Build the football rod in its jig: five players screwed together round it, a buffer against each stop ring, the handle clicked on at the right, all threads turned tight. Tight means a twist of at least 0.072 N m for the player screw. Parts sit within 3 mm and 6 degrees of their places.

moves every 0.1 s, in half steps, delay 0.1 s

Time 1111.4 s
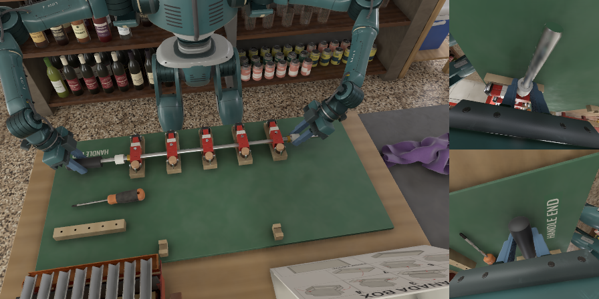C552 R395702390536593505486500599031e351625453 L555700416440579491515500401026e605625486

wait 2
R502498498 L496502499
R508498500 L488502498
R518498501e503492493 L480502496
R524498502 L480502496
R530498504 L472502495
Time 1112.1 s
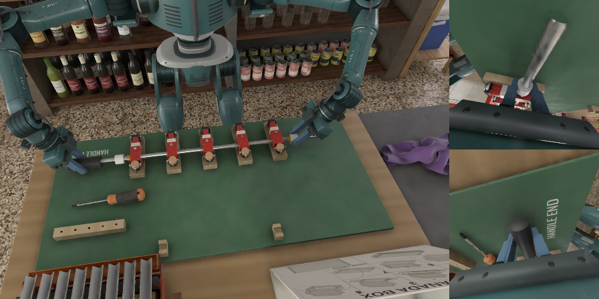C552 R395702390536593505486500599031e351624453 L554700415441580491516500401026e605625486

R538498505 L464502495
hold
R538498505 L464502495
hold
R528498503
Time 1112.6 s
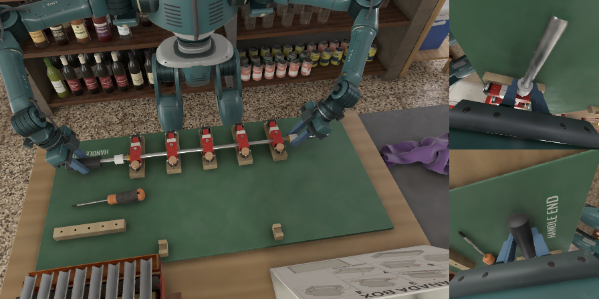C552 R396702390534594504486501599031e351624453 L554700415442581491516500401026e605624485

R520498502 L478502498
R510498500 L488502500
R500500498 L498502502
R492500499 L508502501
R484500497 L510502502
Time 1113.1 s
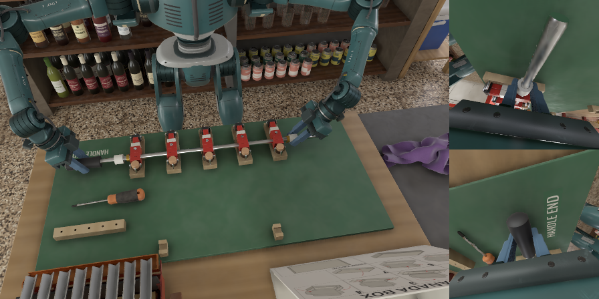C552 R396702390536593505486500599031e351624453 L554700415441580491516500401026e605625486

R480500496
hold
hold
hold
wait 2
R492500499500498502517 L502502500500500500519
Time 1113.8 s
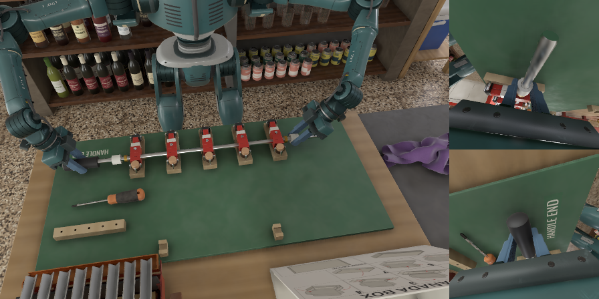C552 R394702390536593505486500599031e351624453 L554700415440579491515500401026e605625486

hold
R498500500500500500500
hold
hold
hold
R488500498 L508500500
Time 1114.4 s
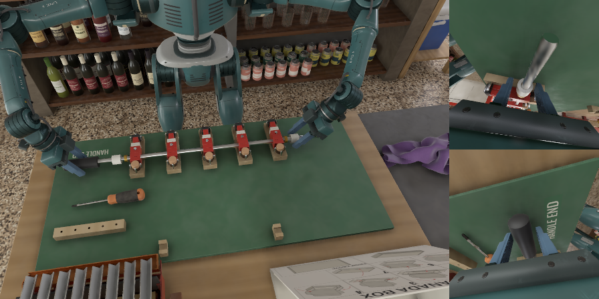C552 R393702390536593505485500599048e351624453 L555700416440579491515500401045e605625486

R468498496 L522500502
R449496492 L534502504
R437494490 L537502507
R435494490 L529502506
R440494493
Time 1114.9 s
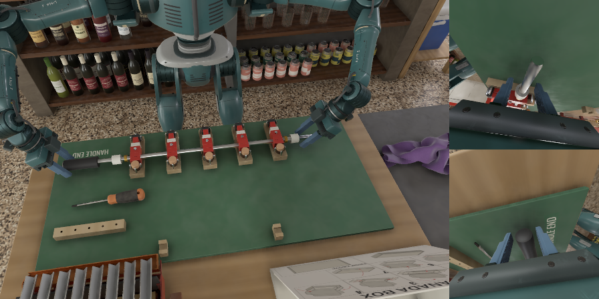C552 R382701388536593505485500599048e350624455 L561700417440579491515500401045e606625488

R456496494
R480498496
R496500499
hold
R500500500500500500460 L500500500500500500474
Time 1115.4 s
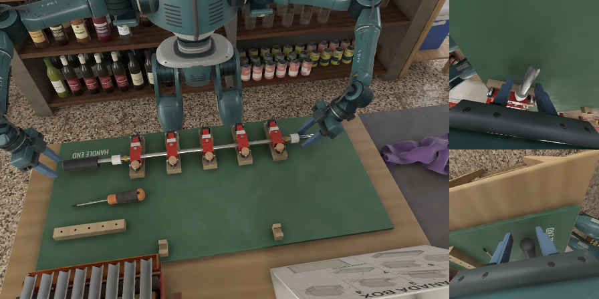C552 R375700387536593505485500599048e350625455 L562700417440579491515500401045e606625489

R500500500500500500460
R500500500500500500462
hold
hold
hold
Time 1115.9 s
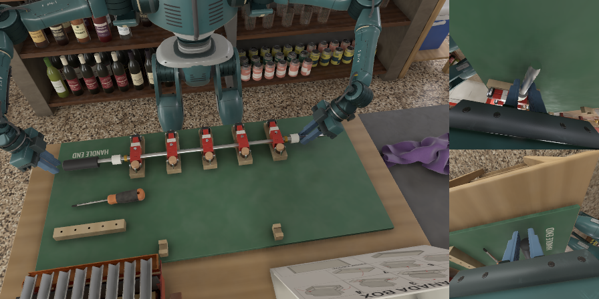C552 R375700387536593505485500599013e350625455 L562700417440579491515500401019e606625489

hold
hold
R504500501 L496500499
R510500502 L490500498
R516500503 L484500497
R518500501 L482500497
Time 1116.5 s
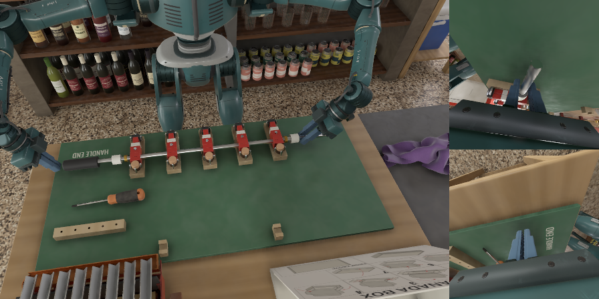C552 R376700387536593505485500599003e350625455 L561700417440579491515500401019e606625489

R520500502 L480500496
R522500502 L478500498
R526500505 L476500498
R534498504 L468498496
R542498504 L460498495
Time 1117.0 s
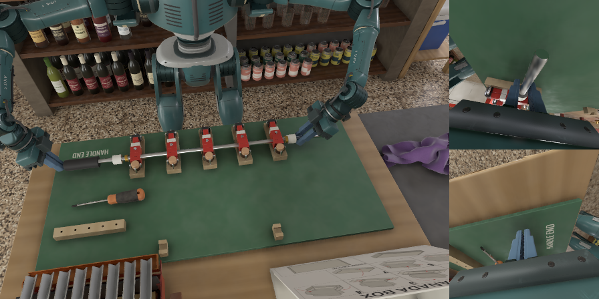C552 R378700388534594504486500599003e350624456 L559701416441580491516500401019e606625488

R550498505 L452496493
R554498506 L448496494
hold
hold
hold
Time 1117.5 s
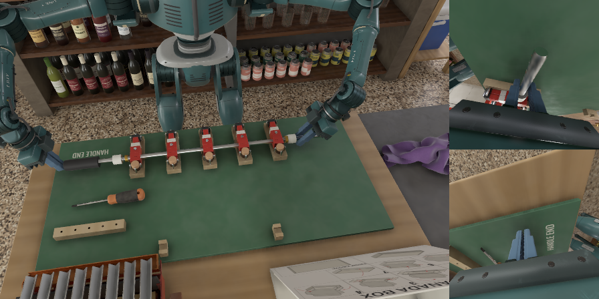C552 R378700388530595503488501599003e349624456 L559701416444582491516500401019e605625487

R550498503 L452494495
R542498504 L460494497
R532500502 L470494498
R520500502 L482494501
R510500500 L493496503
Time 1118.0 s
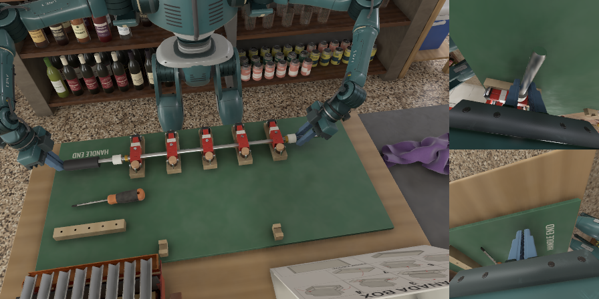C552 R378700388531595504487500599003e350624456 L559701416443582491515500401019e606625487

R498500500 L504498503
R488500498 L513498505
R482500497 L518498503
R482500499500500498540 L518502503500500502526
R490500500500500498540
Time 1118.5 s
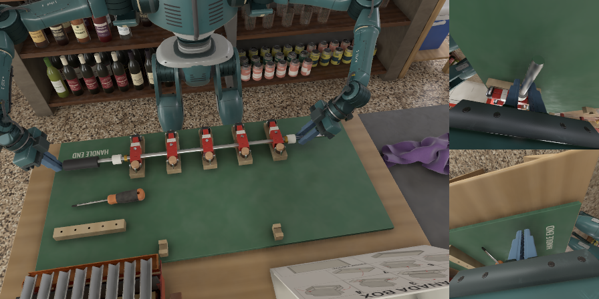C552 R376700387535593505485500599003e350625455 L561700417440580491515500401019e606626489

R498500500500500500539
R500500498500500500500
hold
hold
hold
